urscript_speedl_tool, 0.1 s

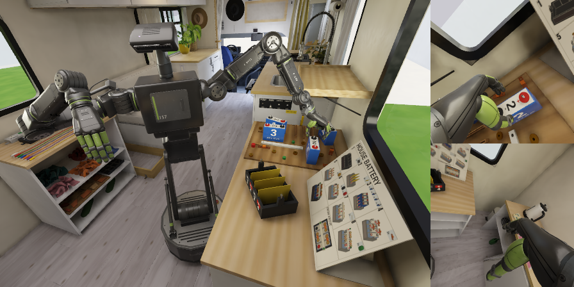R -378 344 516, -1 100 0, 56 0 -83, 96, tips 15 -12 123, 21 106 124, 4 106 125, -13 107 122, -28 104 102. L 491 573 868, 0 100 0, -94 0 33, 56, tips 15 -11 124, 24 -82 126, 7 -82 125, -10 -41 66, -22 -39 59. Base. Camera 726, -4 56 83, 100 7 0

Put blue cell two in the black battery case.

speedl(in_tool([0.000, 0.000, 0.000, 0.00, 0.00, 0.00]), a=5) # right
rq_move(0) # right
set_thumb([0.000, 0.000, 0.000]) # right
set_index([0.000, 0.000, 0.000]) # right
set_middle([0.000, 0.000, 0.000]) # right
set_ring([0.000, 0.000, 0.000]) # right
set_little([0.000, 0.000, 0.000]) # right
speedl(in_tool([0.000, 0.002, 0.119, 0.00, 0.00, 0.00]), a=5) # left
rq_move(106) # left
set_thumb([0.000, 0.000, 0.000]) # left
set_index([0.000, 0.000, 0.000]) # left
set_middle([0.000, 0.000, 0.000]) # left
set_ring([0.000, 0.000, 0.000]) # left
set_little([0.000, 0.000, 0.000]) # left
set_base([0.000, 0.000, 0.00])
